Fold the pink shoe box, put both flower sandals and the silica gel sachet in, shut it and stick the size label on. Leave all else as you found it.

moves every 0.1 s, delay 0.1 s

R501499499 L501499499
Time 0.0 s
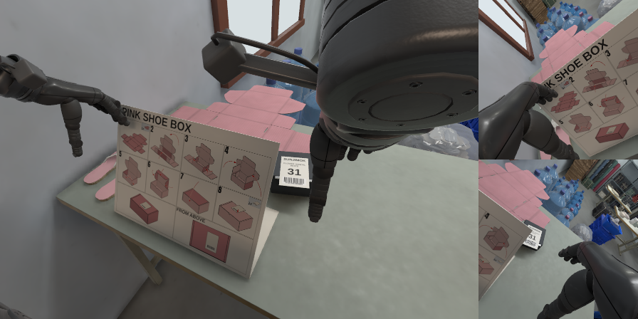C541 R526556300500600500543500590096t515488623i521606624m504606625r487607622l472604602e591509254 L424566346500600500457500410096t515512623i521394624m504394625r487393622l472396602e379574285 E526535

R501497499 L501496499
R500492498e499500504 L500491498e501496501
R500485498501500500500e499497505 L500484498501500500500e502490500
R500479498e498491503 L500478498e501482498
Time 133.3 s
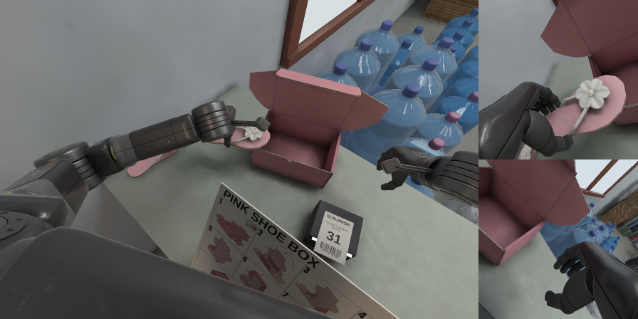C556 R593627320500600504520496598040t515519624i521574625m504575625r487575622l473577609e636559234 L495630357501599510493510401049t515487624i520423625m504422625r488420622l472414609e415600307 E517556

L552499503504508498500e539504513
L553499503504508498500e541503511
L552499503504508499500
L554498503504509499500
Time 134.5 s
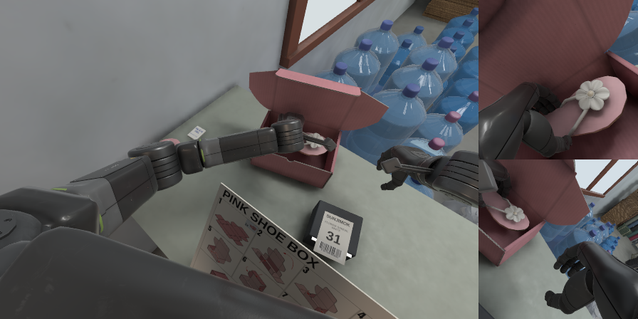C556 R592627320500600504520496598040t515519624i521574625m504575625r487575622l473577609e635559234 L543647367507597522470523408049t513487624i520423625m504422625r488420622l473415609e455604313 E517556

L501531508502500499500t502468492l500501500
L500522505502500499500
L499514502
L498506500
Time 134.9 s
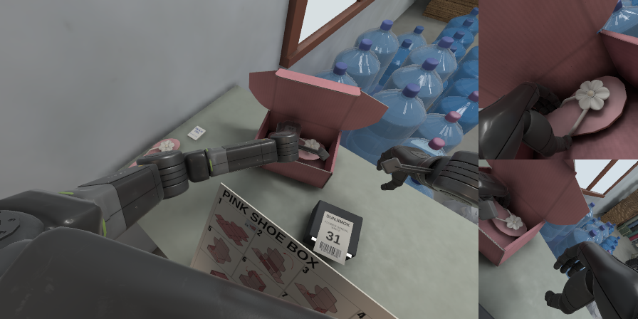C556 R592627320500600504520496598040t515519624i521574625m504575625r487575622l473577609e635559234 L545659371508597524470526408049t514487624i520423625m504422625r488420622l473416609e459607309 E517556

hold
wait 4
L498498499
hold
hold
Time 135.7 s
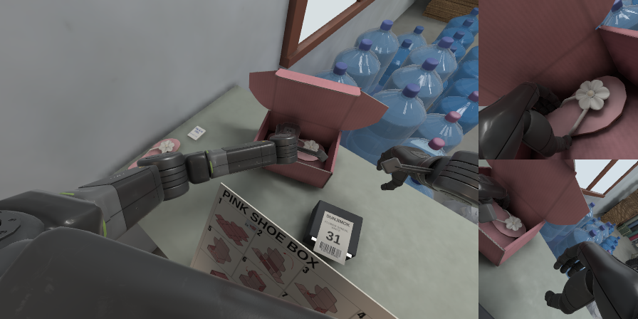C556 R592627320500600504520496598040t515519624i521574625m504575625r487575622l473577609e635559234 L544660371508597525470526408049t514487624i520423625m504422625r488420622l473416609e459608309 E517556

hold
L499498500t501483498i500509499m500505499r500502500
L499497500t499500500i500501500m500501500r500501500
Lt500501500i500499500m500499500r500499500l500499500
L499496499t500501500i500498500m500498500r500498500l500498500
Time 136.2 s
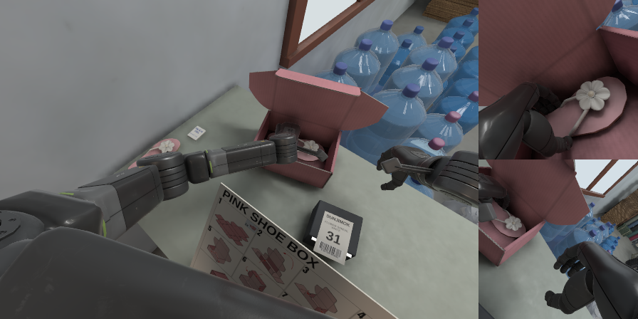C556 R592627320500600504520496598040t515519624i521574625m504575625r487575622l473577609e635559234 L544660371508597525470526408052t514489624i520422626m504422625r488420622l473416609e459608309 E517556

Lt500501500i500497500m500497500r500497500l500497500
L498495499t500502500i500497500m500497500r500497500l500497500
L497486497499499500500t501506500i500492500m500492500r500492500l500496499e496495505
L496474493t501510500i500488500m500488500r500488500l500490496e492493508
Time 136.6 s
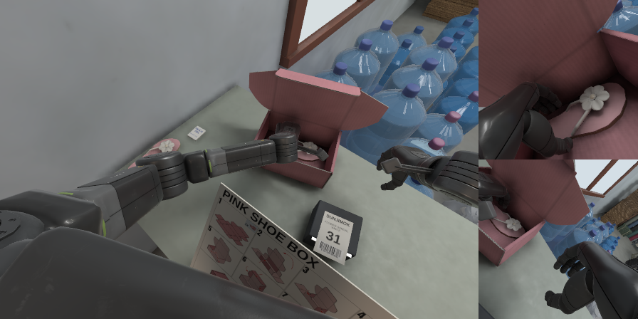C556 R592627320500600504520496598040t515519624i521574625m504575625r487575622l473577609e635559234 L544658370508597524470526408057t514491624i520419625m504419625r488416622l473411609e458607309 E517556

L494460487498500501500t501508500r500491500
L491452483497500501500r500497500l500496498
L489448483497500501500t500501500l500501501
L483454484497499501500l500504502e487489510
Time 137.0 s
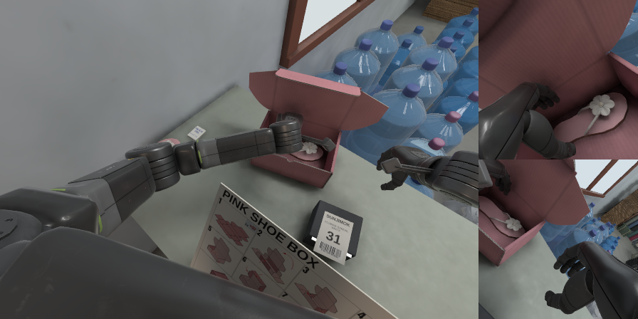C556 R592627320500600504520496598040t515519624i521574625m504575625r487575622l473577609e635559234 L542641365508597522470523407077t515499624i520408626m504407625r488407622l473404606e453604312 E517556

L471468487497497501500e479492507
L458483491496494501500l500501501e469497502
L448493494496492501500
L444497496496492501500
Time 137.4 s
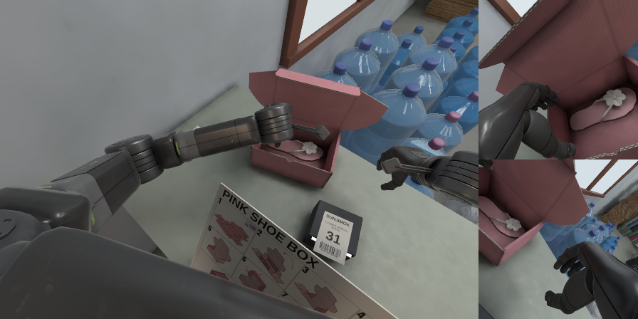C556 R592627320500600504520496598040t515519624i521574625m504575625r487575622l473577609e635559234 L528630360505598518476519405077t515499624i520408626m504407625r488407622l473407608e444602315 E517556

L443499496496492501500
L442499496496491501500
L443499496496491501500e457493490
L445499496496492501500e457489489
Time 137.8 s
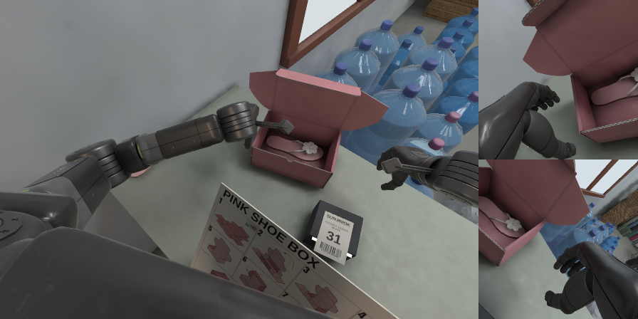C556 R593627320500600504520496598040t515519624i521574625m504575625r487575622l473577609e636559234 L502629358502599512489513401077t515499624i520408626m504407625r488407622l473408608e422601310 E517556

L452499496497493501500e463490489
L464499497497495501500
L480500498
hold
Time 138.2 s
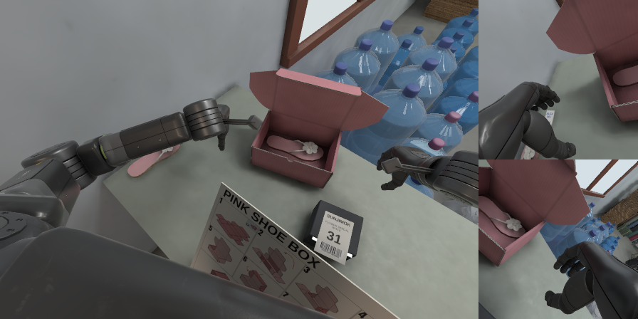C556 R593627320500600504520496598040t515519624i521574625m504575625r487575622l473577609e636559234 L487629357501600509496509400077t515499624i520408626m504407625r488407622l473408608e411598306 E517556

L499499500
L500499500
hold
hold
hold
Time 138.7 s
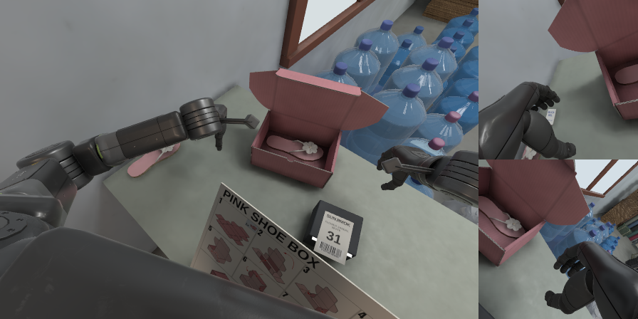C556 R593627320500600504520496598040t515519624i521574625m504575625r487575622l473577609e636559234 L486629357500600508496508400077t515499624i520408626m504407625r488407622l473408608e410597306 E517556

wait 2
L490503500500495500500t500506500i501494500m500494500r500494499l499493497
L477506500499490499500t501511499i501489499m500489500r500488500l499490495
L465509500498487499500t501512499i500488499m500488500r500490500l500492496
L458511500498484500500i500493499r500493500l500493496
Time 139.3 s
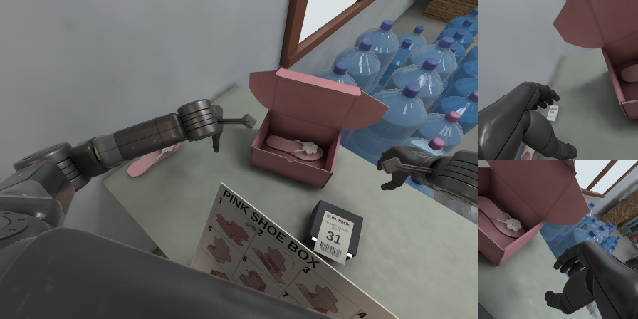C556 R593627320500600504520496598040t515519624i521574625m504575625r487575622l473577609e636559234 L482631357500600508503508400088t515505624i521402625m503402625r488401622l473403606e408597304 E517556

L456512500498483500500r500496500l499494497
L456512500498483499500e478491486
L455512501498482499500e479489487
L456512501498482500500
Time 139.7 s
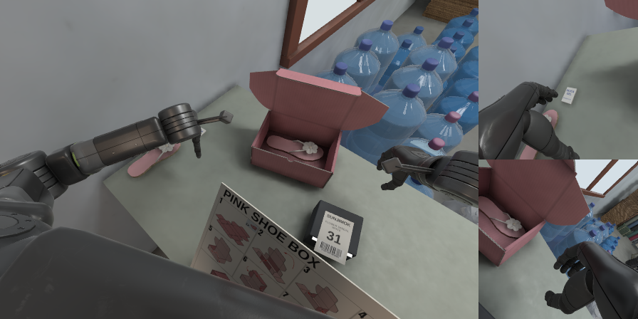C556 R593627320500600504520496598040t515519624i521574625m504575625r487575622l473577609e636559234 L462637357500600504530504405096t516512623i521395624m503394625r487393622l472396603e396594296 E517556

L456512500498482500500
L457513499498482500500
L460514497499482500500
L464515495499482500500
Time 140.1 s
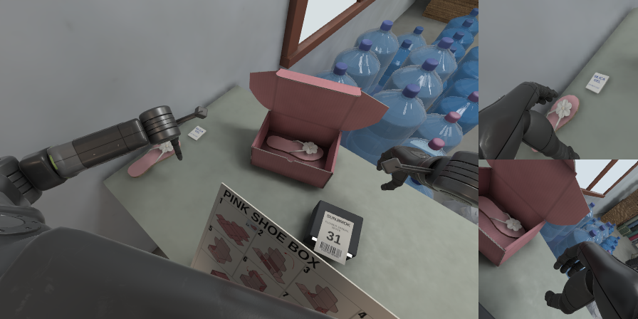C556 R593627320500600504520496598040t515519624i521574625m504575625r487575622l473577609e636559234 L446641357500600502551502414096t516512623i521395624m503394625r487393622l472396602e391592292 E517556

L470516492499483500500
L475516490499484500500
L480515490500486500500
L485512492500488501500
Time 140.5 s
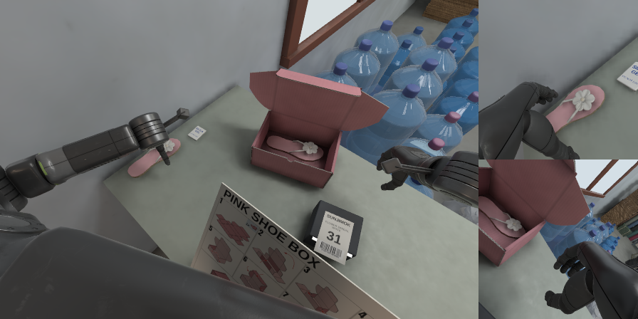C556 R593627320500600504520496598040t515519624i521574625m504575625r487575622l473577609e636559234 L433648354500600500571500430096t516512623i521395624m503394625r487393622l472396602e388591288 E517556

L492506495
L497501498e499498501
L500499500500500500500e498496502
hold
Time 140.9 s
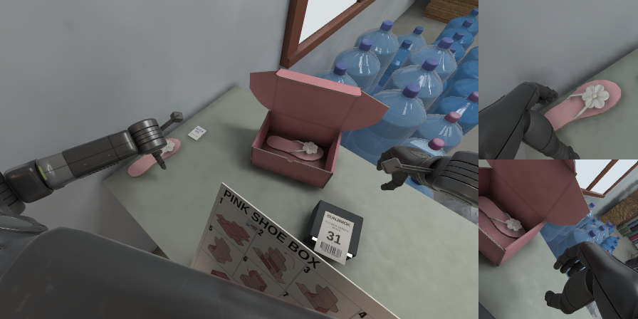C556 R593627320500600504520496598040t515519624i521574625m504575625r487575622l473577609e636559234 L428652352499600500578501438096t516512623i521395624m503394625r487393622l472396602e387591287 E517556

hold
L498504501
L496510503
L495515504
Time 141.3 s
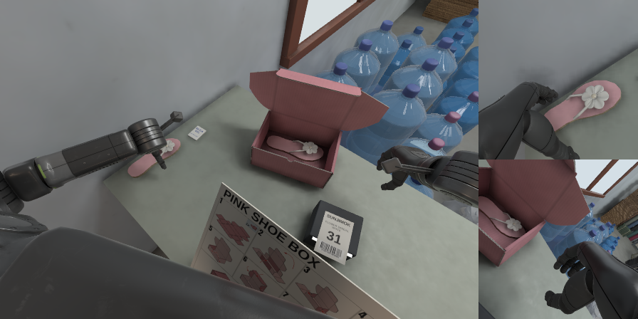C556 R593627320500600504520496598040t515519624i521574625m504575625r487575622l473577609e636559234 L428652352500600500578501438096t516512623i521395624m503394625r487393622l472396602e387591287 E517556

L496517504
L497518503
L498517501
L500513500
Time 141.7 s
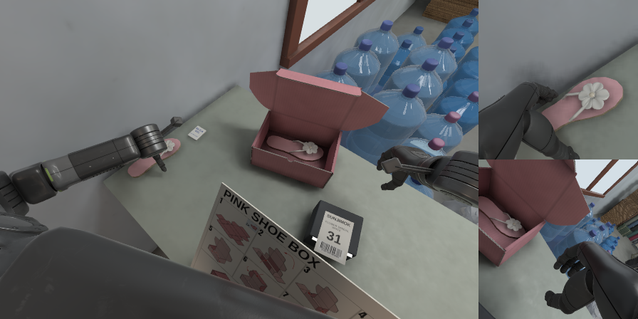C556 R593627320500600504520496598040t515519624i521574625m504575625r487575622l473577609e636559234 L426660353500600500578500438096t516512623i521395624m503394625r487393622l472396602e389594286 E517556

L500509499
L500505500
hold
Lm501499500
